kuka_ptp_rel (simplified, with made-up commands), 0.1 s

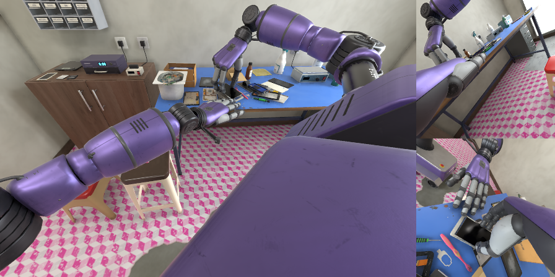R joints -38 101 69 76 123 -88 -82, 726 -788 737, 10 -13 -99, 20 97 -11, 59, tips 24 37 218, 42 120 219, 11 124 220, -18 75 98, -39 74 89. L joints 100 -21 -91 71 60 -32 23, 587 -580 598, 4 -38 -92, -16 91 -38, 52, tips 97 -182 130, 46 -250 171, 7 -269 177, -31 -254 171, -70 -215 149. Torso joints 92. Camera 225 -62 1120, 49 -55 -68, -74 -67 1

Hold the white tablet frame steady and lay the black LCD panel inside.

R: PTP_REL {A1 0.00, A2 -0.18, A3 -0.07, A4 0.55, A5 -0.21, A6 0.18, A7 -0.64}
R: GRIP(44.2)
L: PTP_REL {A1 0.01, A2 0.03, A3 0.02, A4 0.08, A5 -0.07, A6 -0.02, A7 0.07}
L: GRIP(50.7)
